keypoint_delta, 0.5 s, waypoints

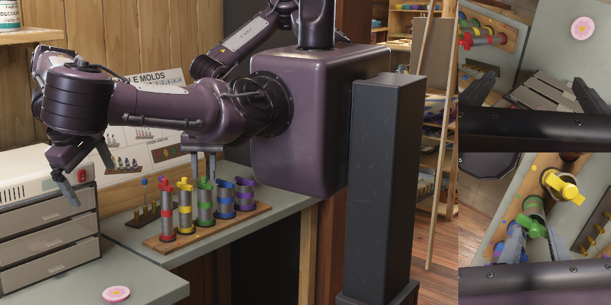R -71 502 1447, 0 100 3, -99 0 12, 34. L -296 415 1159, 24 91 33, -47 41 -78, 110. Base. Camera 654, 0 29 96, 100 1 0

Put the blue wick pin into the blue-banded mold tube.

R420469528501500500500501493 L500500500 B500500500
